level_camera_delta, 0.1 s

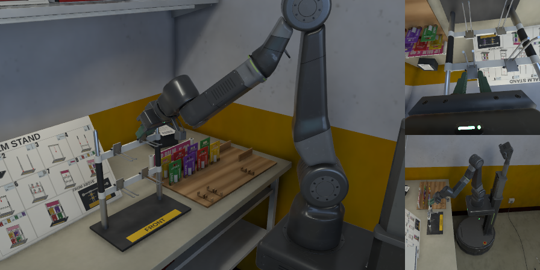R -170 434 1058, -53 70 48, -67 0 -74, 25. Base. Camera 708, 0 38 92, 100 -1 0

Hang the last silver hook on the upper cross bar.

R500507500500500500475 B500500500
